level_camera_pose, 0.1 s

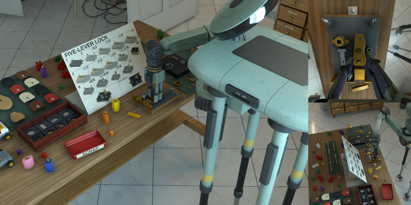R 0 1116 1445, 0 100 0, 70 0 -71, 32. Base. Camera 1960, 0 63 78, 100 0 0
R500779611500600500570500429032 B500500500

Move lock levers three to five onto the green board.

R500778611500600500570499429022
